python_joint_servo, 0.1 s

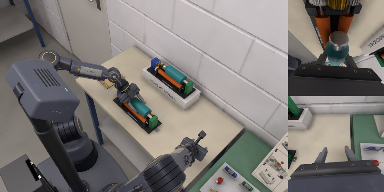R joints -6 17 -8 125 24 -7 134, 509 -196 117, 69 16 -70, 22 -98 0, 58. L joints 68 48 72 114 141 -40 106, 448 177 77, 24 -63 -74, 96 7 26, 55. Torso joints 504. Base. Camera -47 -468 1176, 40 49 -78, 78 -63 1
right.servo_j([-0.102, 0.305, -0.133, 2.177, 0.415, -0.119, 2.344])
right.gripper.move(0.058)
left.servo_j([1.182, 0.846, 1.264, 1.992, 2.466, -0.694, 1.848])
left.gripper.move(0.055)
torso.move(0.504)
base.move(0.000, 0.000, 0.000)

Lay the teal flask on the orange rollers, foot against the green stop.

left.servo_j([1.178, 0.851, 1.254, 1.995, 2.458, -0.685, 1.849])
left.gripper.move(0.044)
